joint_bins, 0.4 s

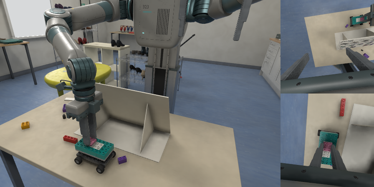R joints 81 13 -106 72 86 -70 -30, 677 -43 842, 0 0 -100, -100 -1 0, 25. L joints 114 50 -95 108 109 -99 58, 551 287 1215, 0 0 -100, 0 -100 0, 128. Torso joints 780. Base. Camera 1050 301 1249, -84 -34 -42, -39 92 3

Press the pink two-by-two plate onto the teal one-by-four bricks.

127 128 128 127 127 129 127 29 128 128 128 128 128 128 128 255 128 128 128 128
